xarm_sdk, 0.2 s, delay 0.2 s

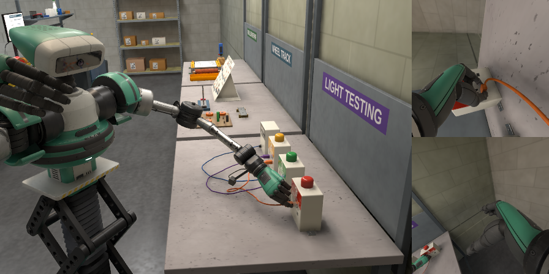R 493 -374 591, 38 72 -57, 92 -36 16, 96, tips 15 -12 123, 21 106 124, 4 106 125, -13 107 122, -28 104 102. L 669 314 57, 63 39 -68, -56 83 -5, 6, tips 18 -32 124, 16 -61 126, 6 -45 62, -10 -43 56, -22 -41 51. Base. Camera 1033 -750 733, -51 78 -36, 85 53 -4
right.set_servo_cartesian([492.6, -374.4, 591.2, 164.0, -53.5, 81.7])
right.set_gripper_position(850)
right.move_thumb(14.9, -12.0, 123.1)
right.move_index(21.1, 105.6, 124.2)
right.move_middle(3.9, 106.3, 125.3)
right.move_ring(-12.5, 106.7, 121.6)
right.move_little(-28.1, 104.4, 102.2)
left.set_servo_cartesian([668.9, 314.2, 56.6, -176.1, 47.3, -143.1])
left.set_gripper_position(57)
left.move_thumb(17.7, -31.6, 123.9)
left.move_index(15.5, -60.6, 126.1)
left.move_middle(6.5, -45.4, 62.4)
left.move_ring(-10.4, -43.3, 55.9)
left.move_little(-22.0, -41.5, 51.2)
base.move(0.0, 0.0, 0.0)

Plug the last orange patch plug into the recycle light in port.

right.set_servo_cartesian([493.0, -374.1, 591.1, 164.0, -53.5, 81.7])
left.set_servo_cartesian([645.6, 298.7, 81.2, -176.2, 45.8, -143.1])
left.set_gripper_position(172)
left.move_thumb(15.5, -21.1, 123.9)
left.move_index(14.6, -72.1, 125.2)
left.move_middle(6.5, -42.4, 66.4)
left.move_ring(-10.4, -43.3, 58.9)
left.move_little(-22.0, -40.5, 55.1)
